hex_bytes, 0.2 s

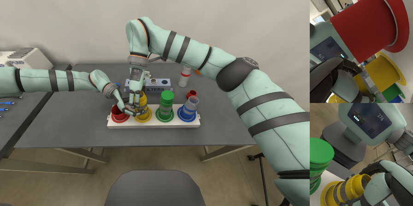R -54 302 239, 1 100 -1, -27 0 -96, 59, tips 13 3 105, 18 75 105, 4 75 105. L -56 350 236, 95 29 10, -10 0 99, 41, tips 13 -10 105, 18 -64 105, 4 -64 105. Base. Head 0 43. Camera 443, 0 81 59, 100 0 0

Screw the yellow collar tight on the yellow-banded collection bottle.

7FF7FA7FF8057F32AF4618008008008008008008008008008038027FB800800800AC8800800800800800800800800800800800800800800
